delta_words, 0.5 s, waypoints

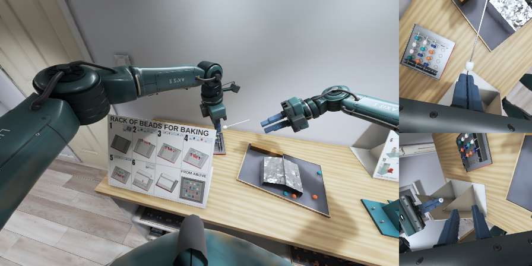R 247 331 417, -80 59 8, 59 81 -9, 23. L 69 342 423, 21 98 4, 20 0 -98, 1. Base. Camera 570, 0 65 76, 100 0 0

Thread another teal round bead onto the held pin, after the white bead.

R right 97 down 32 near 15 tipaway 12 ccw 13 tipright 12 L down 1 ccw 1 close 1 B500500500
